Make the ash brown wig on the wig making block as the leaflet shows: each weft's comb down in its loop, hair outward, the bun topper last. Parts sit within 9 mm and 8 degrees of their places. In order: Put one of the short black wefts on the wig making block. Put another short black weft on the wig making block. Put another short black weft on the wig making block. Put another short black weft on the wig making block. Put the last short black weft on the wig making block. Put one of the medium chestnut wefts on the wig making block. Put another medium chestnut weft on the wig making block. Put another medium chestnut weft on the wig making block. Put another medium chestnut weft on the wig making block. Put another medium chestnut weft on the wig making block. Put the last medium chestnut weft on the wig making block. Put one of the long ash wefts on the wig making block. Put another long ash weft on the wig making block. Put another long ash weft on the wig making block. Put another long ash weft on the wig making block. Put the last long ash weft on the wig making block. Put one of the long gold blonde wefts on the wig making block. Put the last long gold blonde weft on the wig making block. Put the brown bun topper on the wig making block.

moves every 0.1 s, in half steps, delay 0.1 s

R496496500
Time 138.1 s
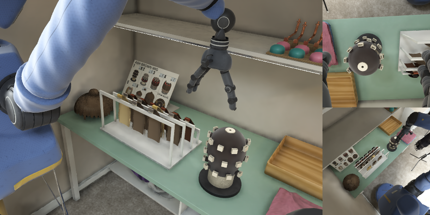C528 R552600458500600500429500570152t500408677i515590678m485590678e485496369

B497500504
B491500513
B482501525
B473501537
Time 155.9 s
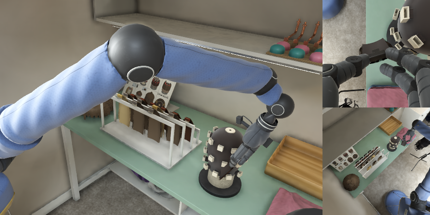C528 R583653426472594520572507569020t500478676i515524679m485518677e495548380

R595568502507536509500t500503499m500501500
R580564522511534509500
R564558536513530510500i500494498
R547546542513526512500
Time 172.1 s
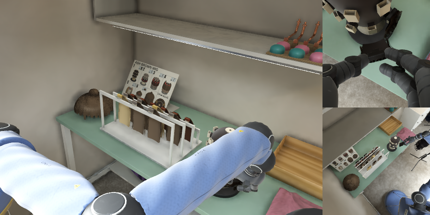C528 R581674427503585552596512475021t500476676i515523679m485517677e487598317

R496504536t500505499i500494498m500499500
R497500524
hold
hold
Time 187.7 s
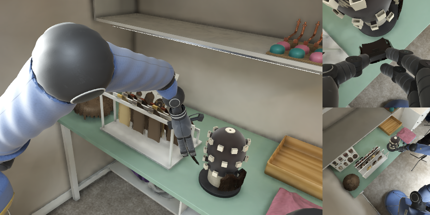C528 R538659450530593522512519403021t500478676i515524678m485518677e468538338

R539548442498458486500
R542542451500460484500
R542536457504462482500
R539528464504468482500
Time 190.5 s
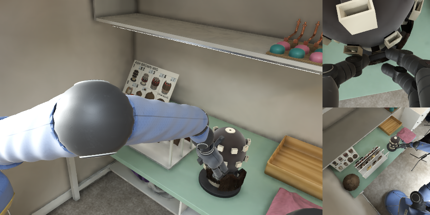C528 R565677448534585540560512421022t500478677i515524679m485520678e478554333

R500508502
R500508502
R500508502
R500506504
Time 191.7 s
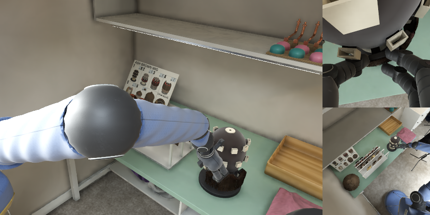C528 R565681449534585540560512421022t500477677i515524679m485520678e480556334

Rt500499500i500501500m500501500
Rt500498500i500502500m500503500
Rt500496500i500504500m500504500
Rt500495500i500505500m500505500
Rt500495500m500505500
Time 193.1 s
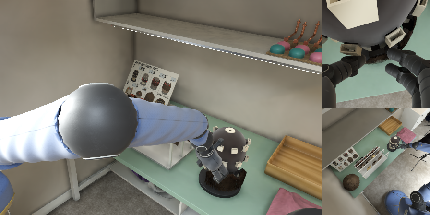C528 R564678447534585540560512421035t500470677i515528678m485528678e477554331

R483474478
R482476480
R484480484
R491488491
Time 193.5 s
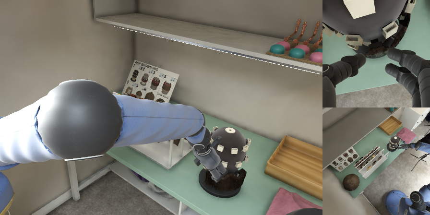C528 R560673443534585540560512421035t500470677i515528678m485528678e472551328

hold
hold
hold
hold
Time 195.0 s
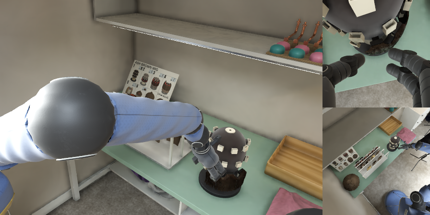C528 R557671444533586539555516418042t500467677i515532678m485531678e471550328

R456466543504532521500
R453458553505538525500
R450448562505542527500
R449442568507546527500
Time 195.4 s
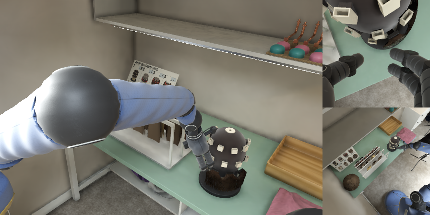C528 R548663453527590535529527408044t500466677i515532678m485532678e474547335

R451440571507548527500
R455440569507546525500
R457440567507546523500
R457444569507546523500
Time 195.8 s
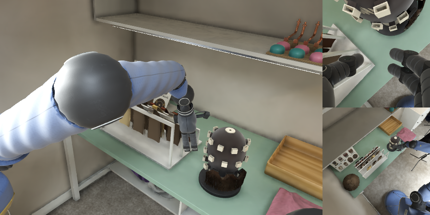C528 R538651468522593531490534406044t500466677i515532678m485532678e478544344

R459448570505546521500
R463452572505546521500
R463458574507548521500
R462466576508548519500
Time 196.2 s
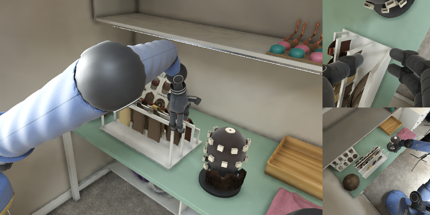C528 R529640484517594528452533419044t500466677i515532678m485532678e483543356

R464474578508548519500
R466480580508548519500
R468490581508548519500
R467496585510548519500
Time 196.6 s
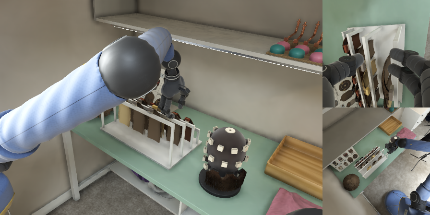C528 R522636501514595528422527444044t500466677i515532678m485532678e490545372

R471502585510550519500
R471506587510550519500
R471512589510550519500
R471516591508550519500
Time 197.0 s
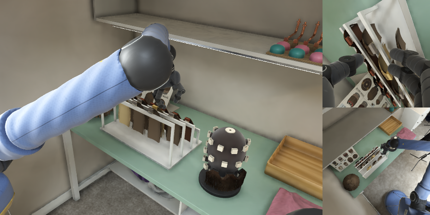C528 R516637521510595529404517479044t500466677i515532678m485532678e496548389

R473518589508548517500e508500584
R475520590508546517500e500496583
R475520586508544517500e504508581
R478524582506542517500
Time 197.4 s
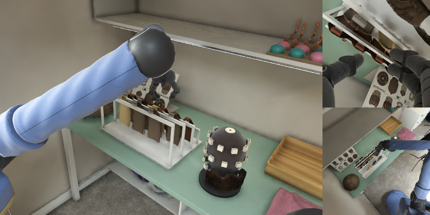C528 R510643541508595529401503515044t500466677i515532678m485532678e496547408

R482526580504540515500
R482528580503540512500
R480528582503538512500
R480530582501536512500
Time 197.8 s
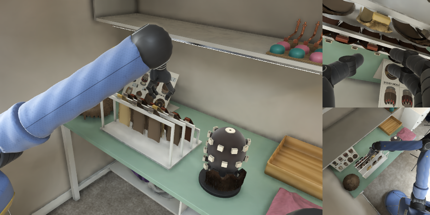C528 R506649559506596528411492545044t500466677i515532678m485532678e494548428

R484534583499536510500
R482538584499536508500
R480540582497532508500
R480542578495530507500
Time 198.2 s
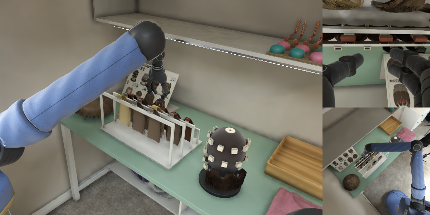C528 R502658578505597524428487568044t500466677i515532678m485532678e488551451

R482540568493526505500
R483536556494522503500
R485526542494516501500
R488518529496512500500
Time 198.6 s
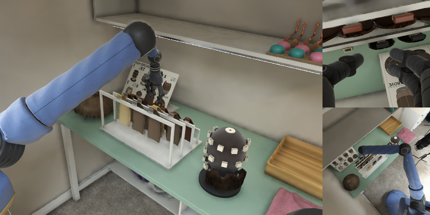C528 R499668592505598517442489581044t500466677i515532678m485532678e481555471

R492510517498506500500
hold
hold
hold
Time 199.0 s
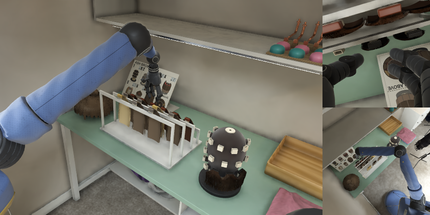C528 R498670596505599515445491583044t500466677i515532678m485532678e479556474

hold
hold
R497496496
hold
hold
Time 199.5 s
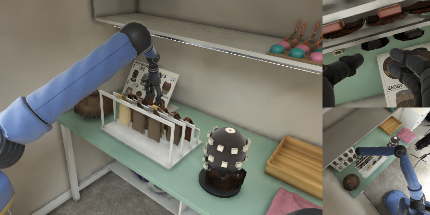C528 R498670595505599515445490583044t500466677i515532678m485532678e479556474

hold
R498512498t500503500i500497500m500497500
R498528498500502500500t500504499m500498500
R498536498t500503500i500497500m500497500
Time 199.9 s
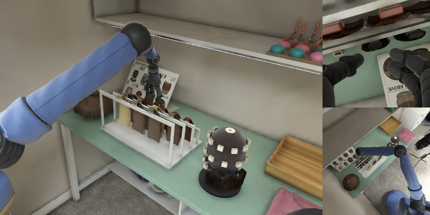C528 R498674595505599515446490583040t500468677i515531678m485531678e480558475

R496534498t500503500
R496530498t500505499i500496499m500496499
R496522498t500499500i500499500m500499500
R498516498t500498500
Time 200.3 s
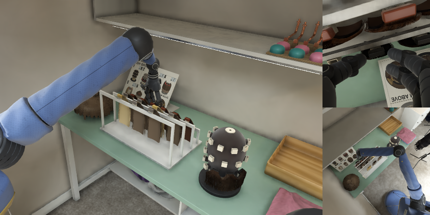C528 R498681595505599515446491584033t500472676i515528678m485528677e481561476

R498510498
R498504498i500501500
Rt500503500i500496500m500497500
Ri500495500m500496500
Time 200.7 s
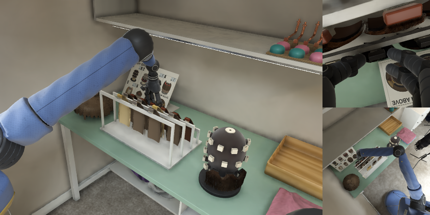C528 R498682595506599515446491584035t500471676i515528678m485528678e481562476

hold
Rt500504500i500495500m500496500
Ri500500499m500496501
Ri500501500
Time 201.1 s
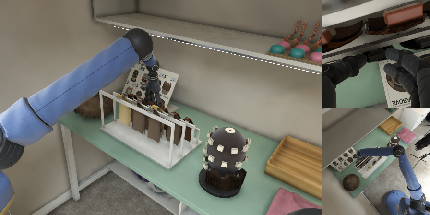C528 R498682595506599514446491584028t500474676i515524678m485524678e481562476

Rt500504501i500501500m500497500
Rt500501500i500497500m500499499
Rt500503499i500494499m500498498
hold
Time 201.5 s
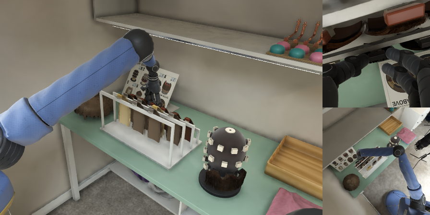C528 R498683595505599515446490584025t500476676i515525678m485521677e481562476

Rt500504499i500493499m500497500
Rt500503499i500494499m500498500
Rt500502500i500495499m500499501
Rt500503499i500494498
Rt500502499i500495498
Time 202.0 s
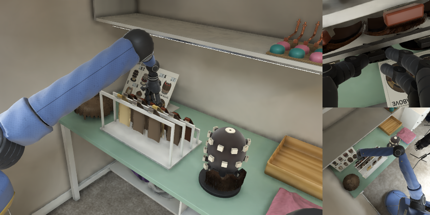C528 R498683595505599515446490584023t500476676i515525679m485519678e482562476

R498496498t500503499i500494498m500499499
R498488498
R498476498t500502500i500495499m500501500
R498460500
R500450498500498498500
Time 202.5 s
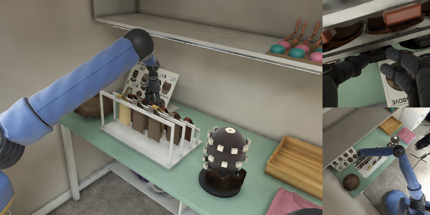C528 R498680595505599515446490584022t500476676i515524678m485518677e481560475

R511450491505492491500t500503499m500499500
R528454483510484483500m500499500
R550452474511472479500
R569446464507464475500
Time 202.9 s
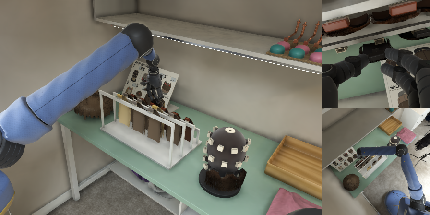C528 R503670593512597521438491578022t500476676i515524678m485518677e482554466

R575436449501458474500
R573430434495454473500i500495499
R567428418489454474500t500504499i500494499m500499500
R560430407485454476500i500494498m500498499
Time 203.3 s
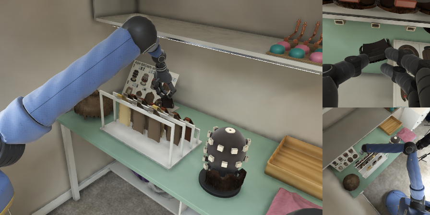C528 R519657581522594526416505553022t500477676i515524679m485518677e484544450

R555432398482454480500t500505498i500493498
R550436391480454479500t500506498m500498499
R542444386478454481500m500499500
R537452382478452481500t500505499e494468419
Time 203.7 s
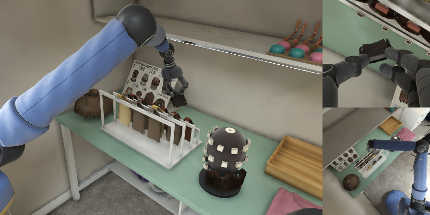C528 R531644559528593524405524519020t500477676i515523679m485516676e483534430

R527464376476452483500e513492407
R522476372474452485500e513498407
R516488369474452485500t500504499e497486411
R508494368473452487500t500503499i500494498m500501500e484478413
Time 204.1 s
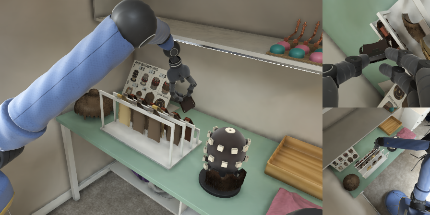C528 R538637532532593520409536479020t500477676i515524679m485516677e483531408

R500500367473452487500e480478415
R498508369473452487500t500502499e476480418
R494520370473452489500e476484420
R490532372473452489500t500503499e475488424
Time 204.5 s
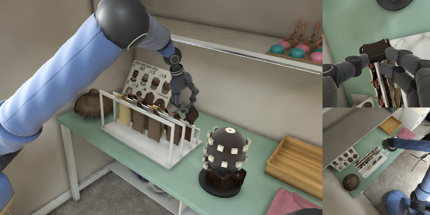C528 R539639504535592516428537441021t500477676i515523678m485517677e478526387

R482546381473452487500t500504499
R475562388474454485500t500505498m500499500
R477574396474456485500i500494498
R481580405476456485500
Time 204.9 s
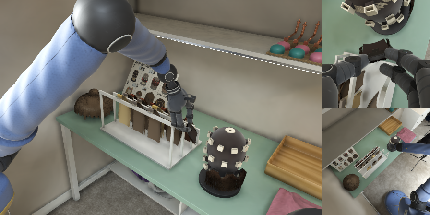C528 R535651478541591512458530414021t500477676i515523678m485517677e473525372

R494576421478460483500i500493498e533550448
R502570434480466483500e561588433
R510562449482472486500e554576454
R517550462485476488500e528540483
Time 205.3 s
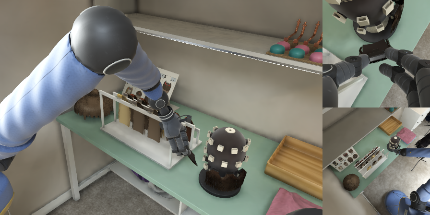C528 R535668462548587511488518402020t500477676i515524678m485516677e480537360

R527532481489484491500
R536516498
R539508507t500504499
R533504508500500500500t500502500i500495499m500502501
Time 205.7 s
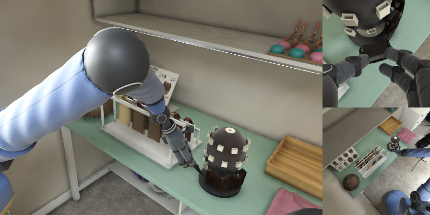C528 R542675459551585510499512401020t500477676i515524678m485516677e484541361

R518498504t500501500
Rt500502500
hold
R496496500500500498500
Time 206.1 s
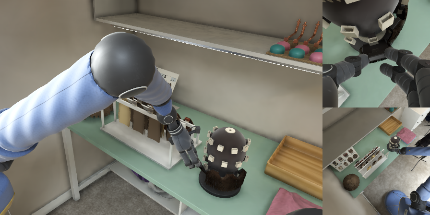C528 R546675460551585510499512401022t500476677i515523679m485518677e484542362

hold
hold
R512500503
R525500507
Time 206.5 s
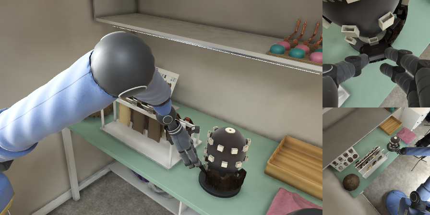C528 R546676460552585510499512401022t500476677i515523679m485518678e485542363

R531502510
R529502510502500500500t500502499i500496499
R523500507m500501500
R518498504
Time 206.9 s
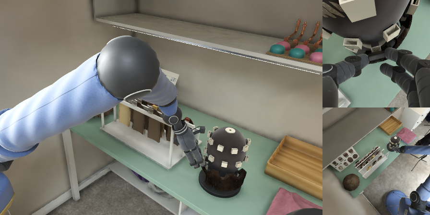C528 R553677462551585510499513401022t500476677i515523679m485518678e487545364

R510502503
R502508500t500503499
R500510500
R502508500
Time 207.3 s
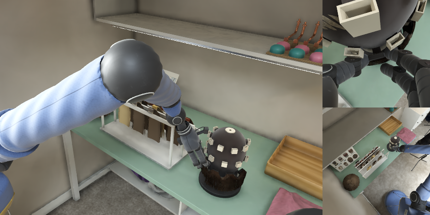C528 R555678463551585510499513401022t500476676i515523679m485519678e489546365

R502508500
R500506498
R500504498
R500504500
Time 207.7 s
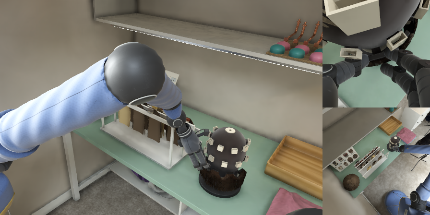C528 R556681463551585510499513401022t500477676i515523679m485519678e490547365

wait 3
Rt500501500i500498499
Rt500501500i500499500
Rt500498500i500501500m500502500
Rt500497500i500503500m500503500
Rt500495500i500504500m500505500
